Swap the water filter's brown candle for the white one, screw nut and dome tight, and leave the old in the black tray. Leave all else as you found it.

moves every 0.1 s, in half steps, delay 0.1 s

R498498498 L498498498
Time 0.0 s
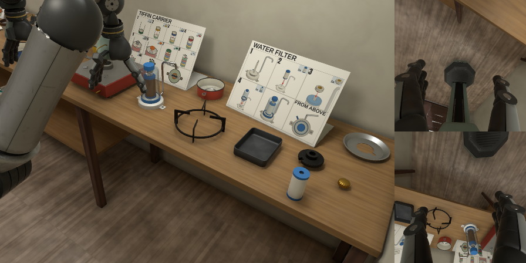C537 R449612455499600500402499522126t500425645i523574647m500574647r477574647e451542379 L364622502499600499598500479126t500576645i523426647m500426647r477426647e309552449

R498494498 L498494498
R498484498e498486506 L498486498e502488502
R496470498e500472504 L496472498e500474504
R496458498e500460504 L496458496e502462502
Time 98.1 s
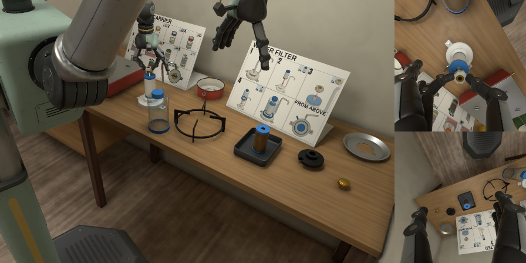C537 R532577438500600501437499578126t500425645i523574647m500574647r477574647e487508377 L456647555500600499401500483018t500519644i523422645m500482646r477423645e387551568

hold
L498498498502500500500
hold
hold
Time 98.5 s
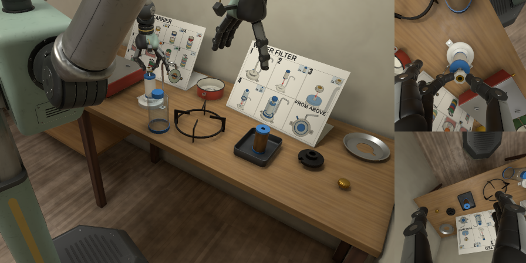C537 R532577438500600501437499578126t500425645i523574647m500574647r477574647e487508377 L456647555500600500402500483018t500519644i523422645m500482646r477423645e387551568

hold
L500500498
L500504498
L500508498
L498510500
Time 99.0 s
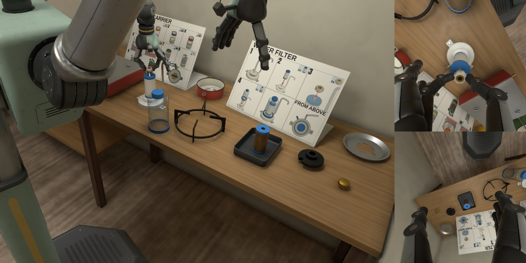C537 R532577438500600501437499578126t500425645i523574647m500574647r477574647e487508377 L457648554500600500401500483018t500519644i523422645m500482646r477423645e388552568

L498510500
hold
hold
hold
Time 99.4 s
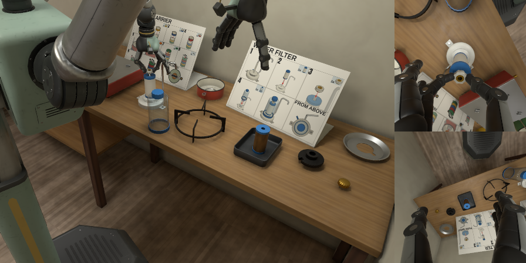C537 R532577438500600501437499578126t500425645i523574647m500574647r477574647e487508377 L457650555500600500402500483018t500519644i523422645m500482646r477423645e388553569

L498504498500494500500
L498510498500490500500
L498510498500492500500
L498506500
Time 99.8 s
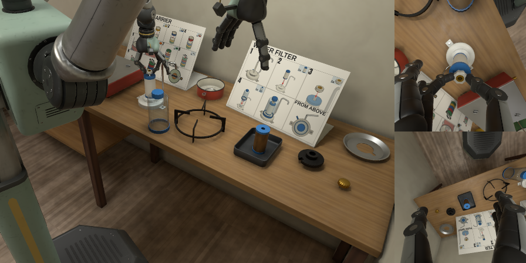C537 R532577437500600501437499578126t500425645i523574647m500574647r477574647e487508377 L457651554500600500402500478018t500519644i523422645m500482646r477423645e389554569

hold
L500500498500502500500
L500502498500506500500
L500502500500518500500e504494498
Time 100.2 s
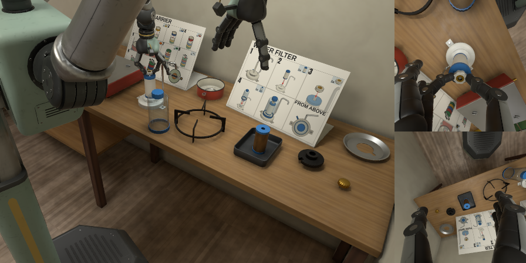C537 R532577437500600501437499578126t500425645i523574647m500574647r477574647e487508377 L457652555500600500402500478018t500519644i523422645m500483646r477423645e389554569

L498500500500556500500
L498500498502596500500e508484492
L498502498502616502500
L498500500502620502500e511480489
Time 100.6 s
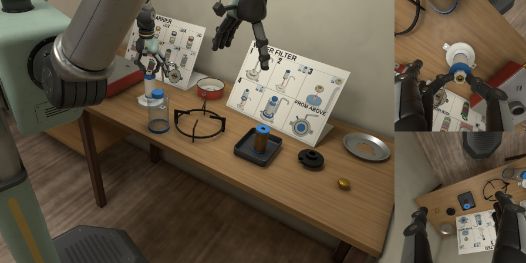C537 R532577438500600501437499578126t500425645i523574647m500574647r477574647e487508377 L457652555500600500402500518018t500519644i523422645m500483646r477423645e389552568

L498500500500620502500
L498502500500618500500
L498500500502620500500e504500498
L498500500502620502500
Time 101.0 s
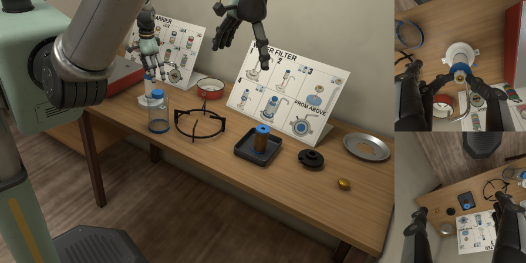C537 R532577437500600501437499578126t500425645i523574647m500574647r477574647e487508377 L456652555500600500451500587018t500519644i523422645m500483646r477423645e389548567

L500502500502620502500e506508502
L500502500502618502500
L500500500502620500500e504502500
L500500500502618500500e504504500
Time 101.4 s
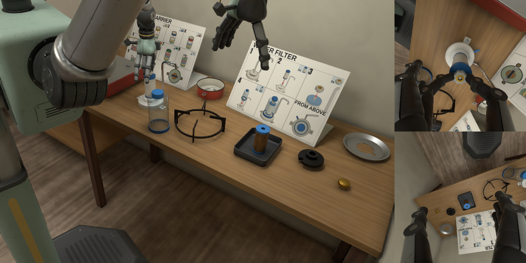C537 R532577437500600501437499578126t500425645i523574647m500574647r477574647e487508377 L457652555500600500538500593018t500519644i523422645m500482646r477423645e390548567

L500502500500620500500
L500502500502620502500e506504500
L500500498502618500500
L500500498502618500500e502500500
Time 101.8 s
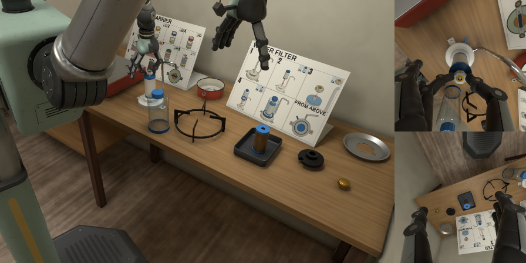C537 R532577437500600501437499578126t500425645i523574647m500574647r477574647e487508377 L457652555500600500596500529018t500519644i523422645m500482646r477423645e390548567

L500502498502618500500e502506502
L500502498500620500500
L500500498500620500500e500504502
L500500498502618500500
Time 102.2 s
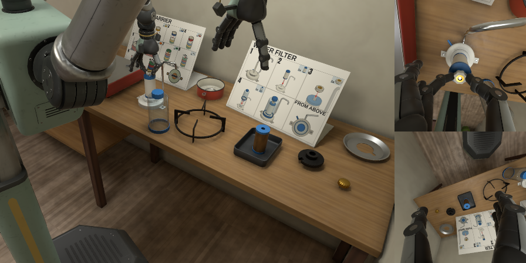C537 R532577438500600501437499578126t500425645i523574647m500574647r477574647e487508377 L457652555500600500576500435018t500519644i523422645m500482646r477423645e390548567

L500502498500618500500
L500500498500612500500
L500500498500570500500
L498502500500524500500
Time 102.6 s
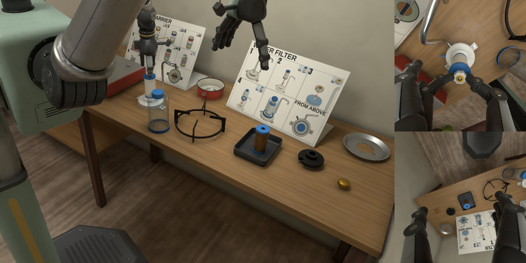C537 R532577437500600501437499578126t500425645i523574647m500574647r477574647e487508377 L457652555500600500511500401018t500519644i523422645m500482646r477423645e390546566

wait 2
Lt500475488m500539477
Lt500491497m500515495
Lt500501500m500500501
hold
L500502498500498500500m500500499
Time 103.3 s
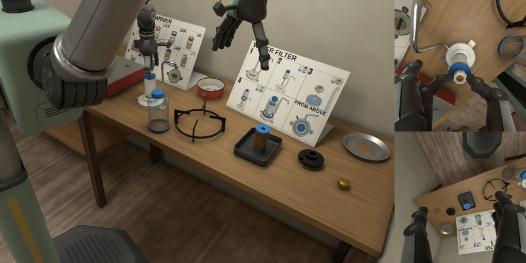C537 R532577437500600501437499578126t500425645i523574647m500574647r477574647e487508377 L457652555500600500500500400023t500521644i523422645m500481647r477423645e391546565

L500500498500490500500t500501500m500500499
L498498500500450500500t500502500m500498499
L498498500500408498500t500507500i500492496m500494500r500492496
L496500500500390498500t500508501i500486492m500493500r500486492
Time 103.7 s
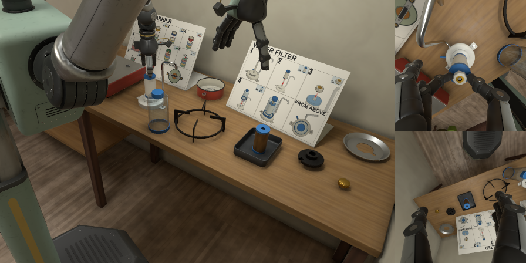C537 R532577438500600501437499578126t500425645i523574647m500574647r477574647e487508377 L457652555500600500525501403026t500522644i523422645m500479646r477422645e391547566

L496498498500386498500i500486492m500495500r500486492
L498498498498386500500t500502500i500487492m500498500r500487492
L498498498498386500500i500490494r500490493e504516504
L498498500500384498500i500492494r500492494
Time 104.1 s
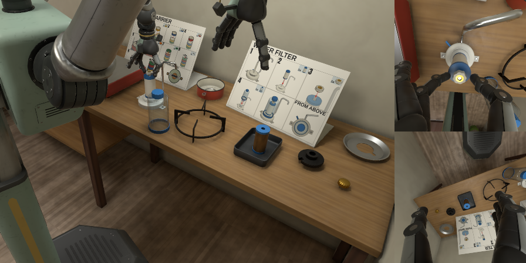C537 R532577438500600501437499578126t500425645i523574647m500574647r477574647e487508377 L457652555500600500589500454037t500528645i523405635m500473646r477406636e389552568

L498498500500384498500i500494495r500494495
L496498498500386500500r500496496
L498498498500386500500r500497498e506496498
L498500500500386498500e504490496
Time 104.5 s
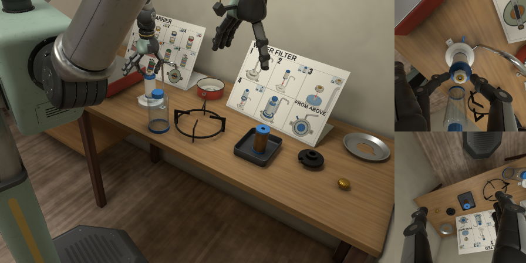C537 R532577438500600501437499578126t500425645i523574647m500574647r477574647e487508377 L457652555500600500593500538037t500528644i523398630m500473646r477399630e388556570

L498498498500386498500
L498498498498386498500e502502500
L498498500498386500500e504494498
L498498500498386500500
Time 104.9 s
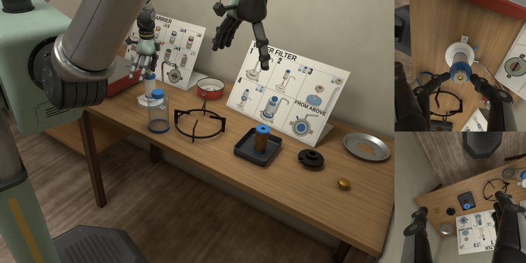C537 R532577438500600501437499578126t500425645i523574647m500574647r477574647e487508377 L457652555500600500522500598037t500528644i523398630m500473646r477398629e388554569

L498498498500384498500e502502500
L498500498500384498500e502494498
L498498498500386500500
L498498498498386500500e504504500
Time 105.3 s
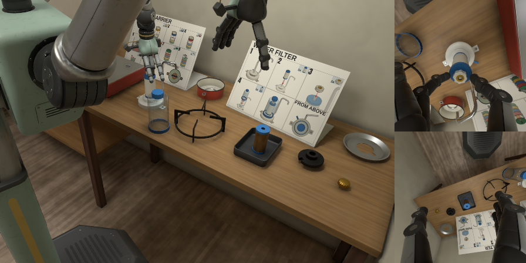C537 R532577438500600501437499578126t500425645i523574647m500574647r477574647e487508377 L457652555500600501449500586037t500528644i523398630m500473646r477398629e388554569

L498500500498386498500e504496498
L498498500500386498500
L498498498500392498500
L498500498500434500500e502508502
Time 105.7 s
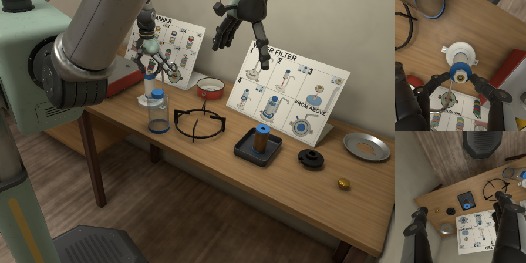C537 R532577437500600501437499578126t500425645i523574647m500574647r477574647e487508377 L457652555500600501400500510037t500528644i523398630m500473646r477398629e388556570

L498498500500476500500
hold
hold
Lt500499500m500501500
Lt500496500m500505500
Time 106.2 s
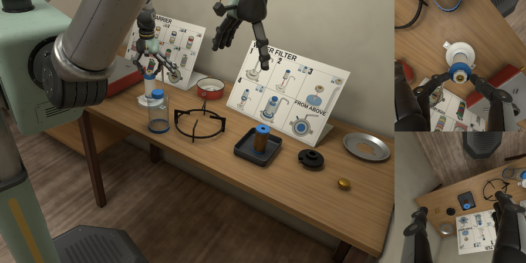C537 R532577437500600501437499578126t500425645i523574647m500574647r477574647e487508377 L457652555500600501400500499037t500528644i523398630m500473646r477398629e388556570

Lt500492500m500508500
Lt500490500m500510500
Lt500498500m500504499
Lt500488496i500503503m500520492r500502502
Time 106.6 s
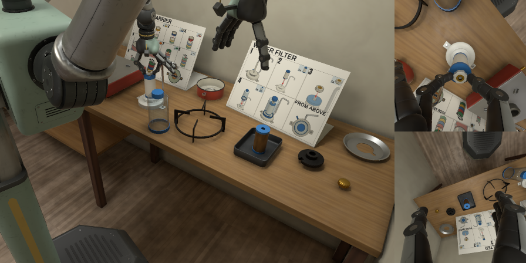C537 R532577438500600501437499578126t500425645i523574647m500574647r477574647e487508377 L457652555500600501400500499023t500521645i523398630m500480647r477398629e388556570

Lt500476488i500506505m500537479r500505504
L496500498498508500500t500467482m500546468r500507506
L496498498500548500500i500506505m500545469r500507505
L496498498500592500500i500506505m500546469r500506505
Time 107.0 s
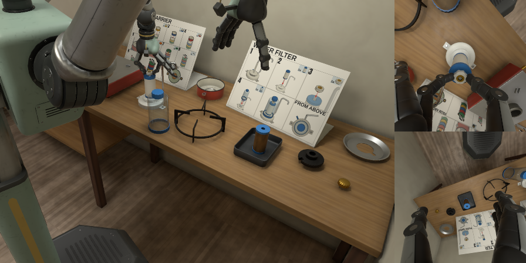C537 R532577438499600501437499578126t500425645i523574647m500574647r477574647e487508377 L457652555500600500400500506019t500519643i523403634m500483645r477403634e388556570

L498498498500610500500i500507505r500507505e508482492
L498498498502614500500r500507504
L498496498502616500500
L498498498502614502500i500504502r500505503e510480491
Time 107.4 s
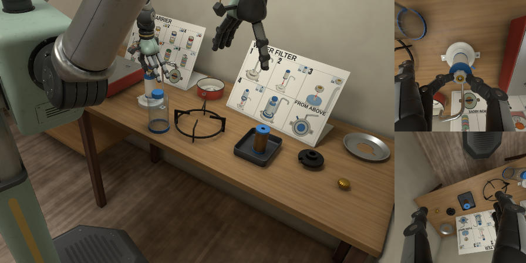C537 R532577438500600501437499578126t500425645i523574647m500574647r477574647e487508377 L457652555501600500436500577019t500519643i523410639m500483645r477412640e388553569

L498498498502614502500i500505503r500507504
L498498498500614500500
L498496498500614500500i500505503r500504502
L496498498502616500500e502496498
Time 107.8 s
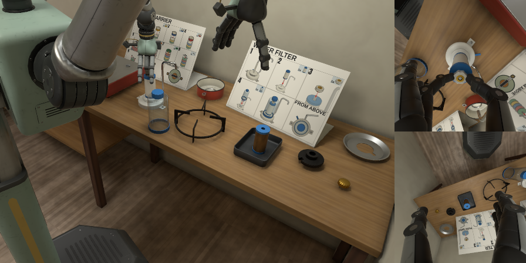C537 R532577438500600501437499578126t500425645i523574647m500574647r477574647e487508377 L457652555500600499527501596019t500519643i523416643m500483645r477419644e389549567

L496498498502614500500i500502501r500502501
L498498498502614500500e504504500
L498498498502614500500
L496496498502614500500
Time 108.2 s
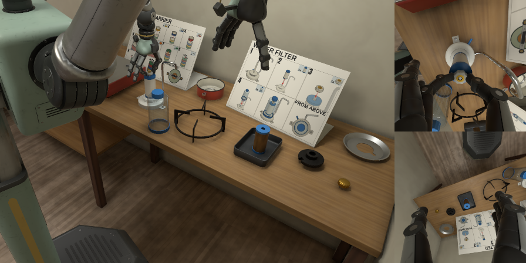C537 R532577438499600501437499578126t500425645i523574647m500574647r477574647e487508377 L457652555500600500590500543019t500519643i523418644m500483645r477420645e389549567

L498498498502614500500i500501500e502504502
L498498498502614500500
L496498498500614500500e500504502
L498498498502616500500i500503501e500506502
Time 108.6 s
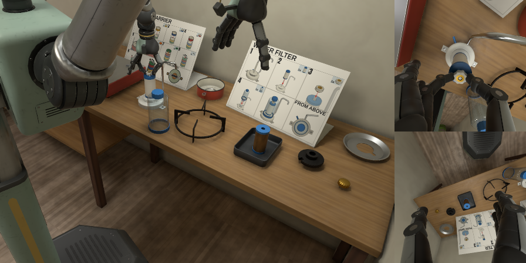C537 R532577438500600501437499578126t500425645i523574647m500574647r477574647e487508377 L457652555500600500595500470019t500519643i523419644m500483645r477421645e390548567

L498498498502616500500
L498498498500614500500e500500500
L498498498500614500500e500504502
L498498498500606500500
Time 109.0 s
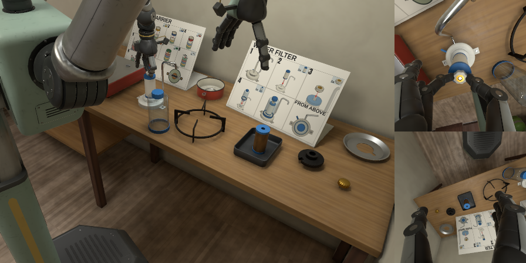C537 R532577438500600501437499578126t500425645i523574647m500574647r477574647e487508377 L457652555500600500539500408019t500519643i523421645m500483645r477421645e390548567

L498498498500568500500
hold
hold
hold
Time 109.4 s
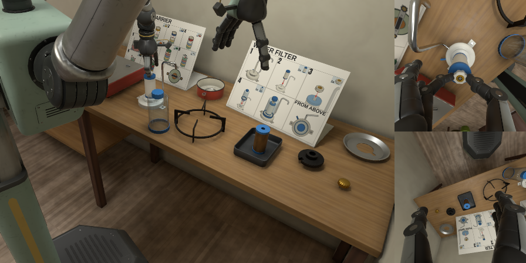C537 R532577438500600501437499578126t500425645i523574647m500574647r477574647e487508377 L457652555500600500500500400019t500519643i523422645m500483645r477421645e390548566

Lt500483493m500526488
Lt500499500m500501500
Lt500501500m500500501
L498498500m500501500
Lt500501499m500501499
L498498500500492500500t500501500m500500499
L498498498500452500500t500504500i500498499m500496499r500498499
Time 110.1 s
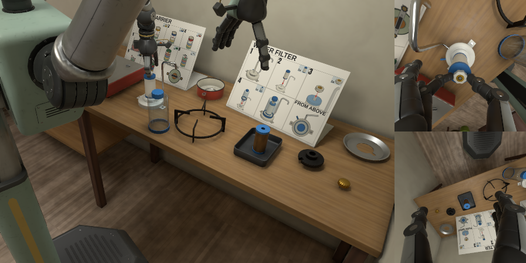C537 R532577438500600501437499578126t500425645i523574647m500574647r477574647e487508377 L457652555500600500501500400024t500522644i523422645m500480646r477421645e390548566

L498498498500408498500t500507501i500488494m500494500r500488493
L496500500500390498500i500486492m500493501r500483490
L496500500498386500500t500504501i500486492m500496501r500483489e500518506
L498498500498386500500i500487491
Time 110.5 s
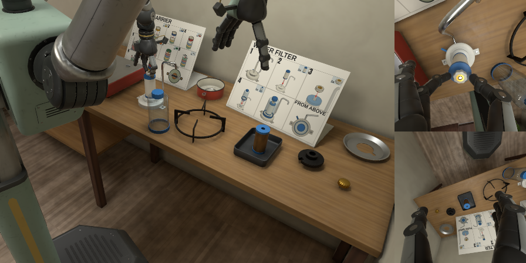C537 R532577438500600501437499578126t500425645i523574647m500574647r477574647e487508377 L456652555500600500562500422036t500527644i523410639m500474646r477407637e389551568

L500498498500386500500i500490492r500495495
L498498498500386500500r500496496
L498498498500386500500i500497497e502514504
L498498498500386498500r500493494e504494498
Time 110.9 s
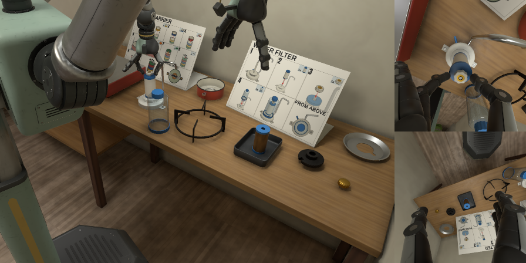C537 R532577438500600501437499578126t500425645i523574647m500574647r477574647e487508377 L457652555500600500600500506037t500528645i523401633m500473647r477403634e388556570

L498500498500384498500i500497498
L498498498498386500500r500496496e500506502
L498498500498386500500i500496497e504498498
L498498500500386500500e506492496
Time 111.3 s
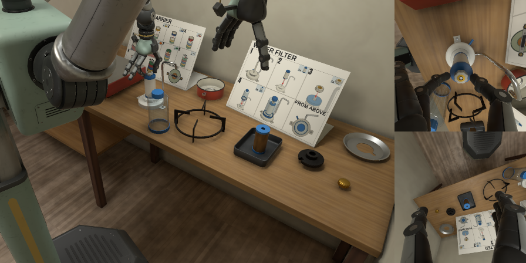C537 R532577437500600501437499578126t500425645i523574647m500574647r477574647e487508377 L456652555500600500569500573037t500528645i523399631m500473647r477398629e388556570

L498498498500386500500
L498498498498386498500e504498498
L498500500498386498500
L498498500500386500500e502506502
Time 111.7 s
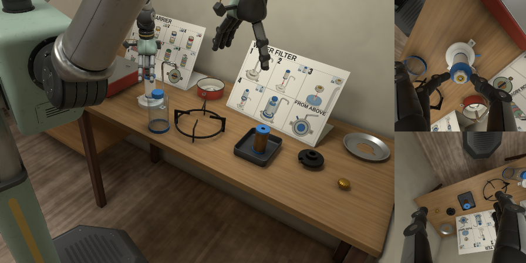C537 R532577438500600501437499578126t500425645i523574647m500574647r477574647e487508377 L456652555500600500490500599037t500528645i523399630m500473647r477398629e388555569

L498498498500386500500e506498498
L498498498498386500500e506492496
L498500498498386500500
L498498500500386498500e502510502
